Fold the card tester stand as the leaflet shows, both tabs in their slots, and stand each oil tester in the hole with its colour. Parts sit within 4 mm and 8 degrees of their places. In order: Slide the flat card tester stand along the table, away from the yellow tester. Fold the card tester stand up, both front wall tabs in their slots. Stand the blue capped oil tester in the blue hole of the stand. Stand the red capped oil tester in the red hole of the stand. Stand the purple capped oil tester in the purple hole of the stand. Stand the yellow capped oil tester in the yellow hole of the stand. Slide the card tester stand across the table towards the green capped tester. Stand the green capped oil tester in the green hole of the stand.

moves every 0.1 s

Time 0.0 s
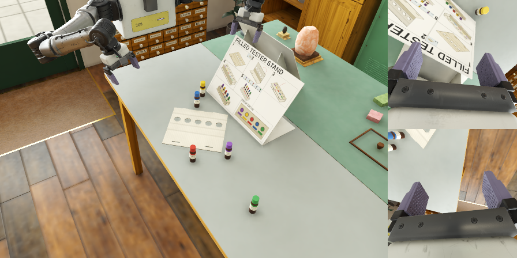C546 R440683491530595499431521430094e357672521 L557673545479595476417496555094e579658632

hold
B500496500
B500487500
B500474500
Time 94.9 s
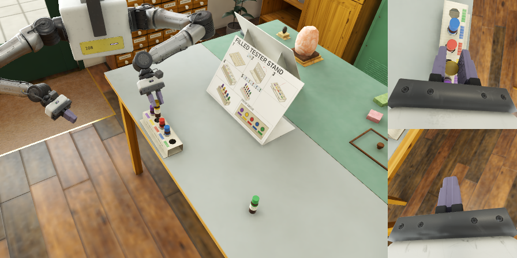C546 R380734481578548460454500411000e266706521 L468715483533570437412500453022e514670565

L497509497499502500500
L500503500
hold
hold
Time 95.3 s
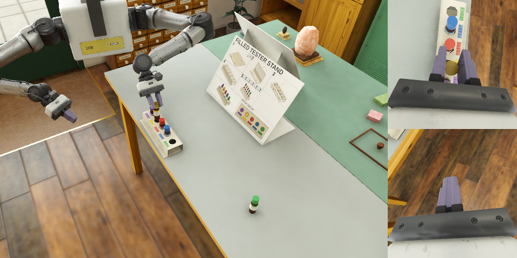C546 R380734481578548460454500411000e266706521 L468717483533570436411500454022e514671564

L501502499
L501504499
L501507499
L500509499
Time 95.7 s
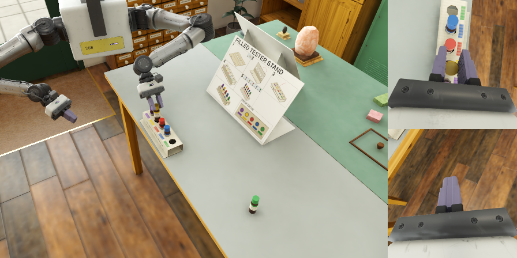C546 R380734481578548460454500411000e266706521 L468719482533570437411500454022e514672564

L500512500
L500515500
L500518500
L500518500
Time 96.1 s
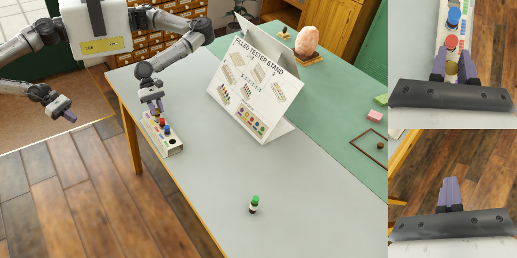C546 R380734481578548460454500411000e266706521 L468725482533570436411500454022e514676563

L500514500e499504498
L500510500500500500515
L500504500
hold
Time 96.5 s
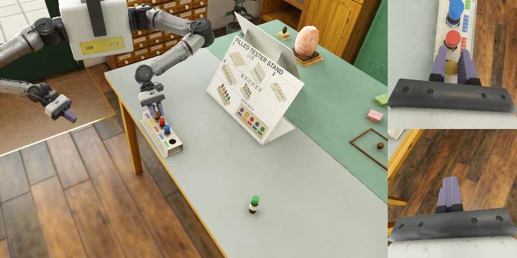C546 R380734481578548460454500411000e266706521 L468729482533570436411500454022e513677563

hold
hold
hold
L500499500
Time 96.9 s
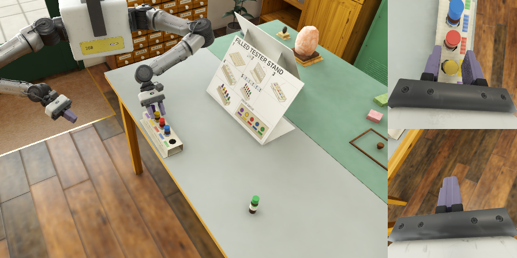C546 R380734481578548460454500411000e266706521 L468729482533570436411500454037e513677563

L500492500
L500483500
L500474500
L500468501500500500506
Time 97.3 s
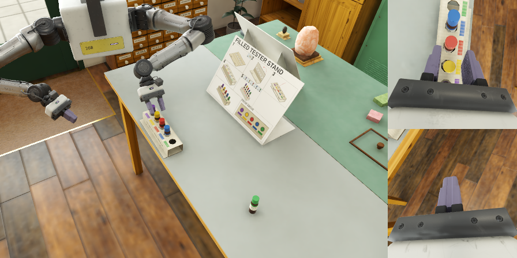C546 R380734481578548460454500411000e266706521 L468721482533570436411500454037e514674563

L497465506e501480507
L494465511501500500517e500479507
L491466517e500479508
L489468522500500500523e501480510
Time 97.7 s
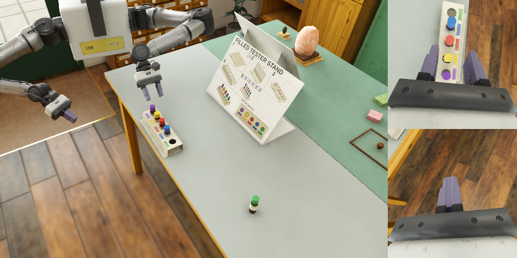C546 R380734481578548460454500411000e266706521 L465706488533570437411500454048e514666567

L489474520e500483508
L492482514
L496490507
hold
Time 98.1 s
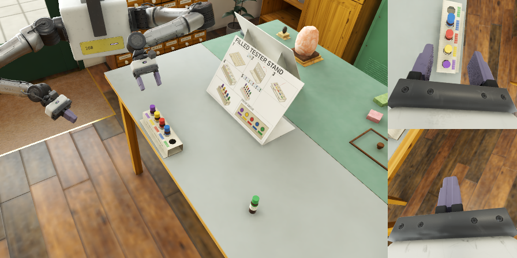C546 R380734481578548460454500411000e266706521 L462699493533570436411500454060e514661569

hold
hold
L496509505497500499508
L492519511494499497521
L487530517490499495500
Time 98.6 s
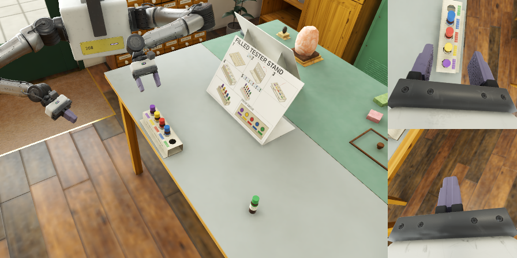C546 R381734481578548460454500411000e266706521 L461703495535566434412500453065e514662568

L484536520488498493525
L485539519489498494500e490519480
L489538515491499495500e489520481
L494531509
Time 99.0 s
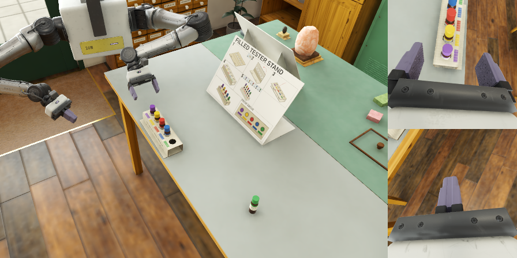C546 R380734481578548460454500411000e266706521 L455719503542552425413500451090e510671561

L498523503499500499500
L500512500
hold
L500500500
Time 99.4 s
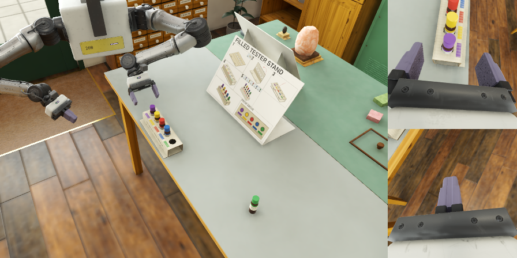C546 R380734481578548460454500411000e266706521 L454725504542551425413500451090e509675559

hold
L501501499
L503509495
L506519490500500500497
L508527486e499516497
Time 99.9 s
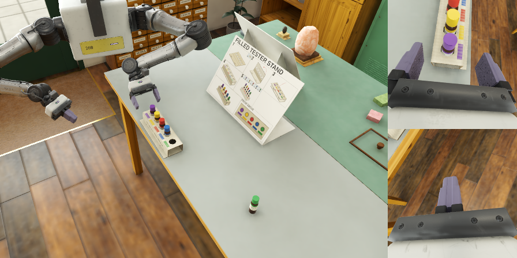C546 R380734481578548460454500411000e266706521 L456731501542551425413500451089e510678558

L509531484e498516496
L507527486500500500496e498514496
L506522489500500500493
L505517492
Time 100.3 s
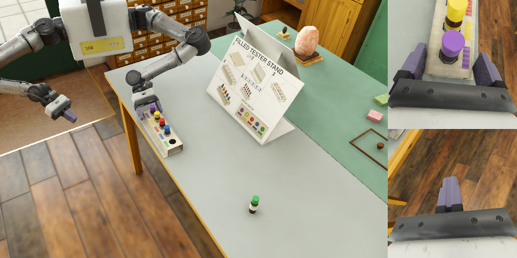C546 R380734481578548460454500411000e266706521 L459741496542551425413500451080e509684557

L504512495
L501506497
L500502499
hold
L500500500500500500481
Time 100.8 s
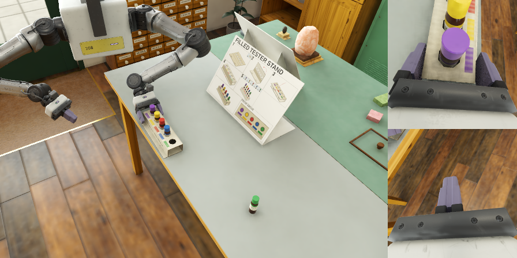C546 R380734481578548460454500411000e266706521 L460744494542551425413500451080e509686557

hold
hold
hold
hold
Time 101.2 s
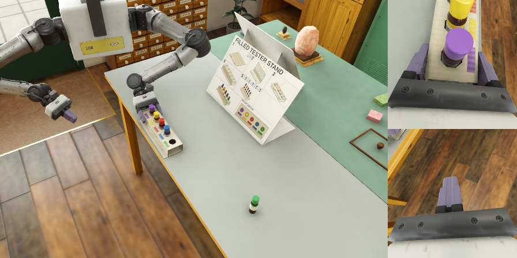C546 R380734481578548460454500411000e266706521 L460744494542551425413500451069e509686557

hold
L501500499
L505500491500499500500
L510500481500498500500
L516500470500497500500e497497497
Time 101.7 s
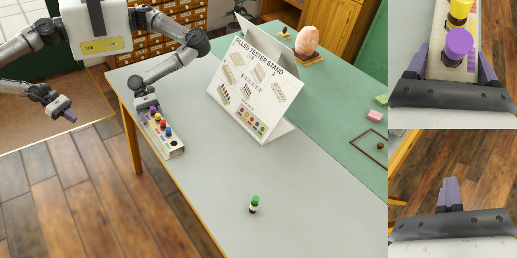C546 R380734482578548460454500411000e266706521 L462744490543551426413500450069e509686557

L521500462499496500500e495497495
L524500458499495500500e491500492
L524500457500495500500
L523500458500495500500
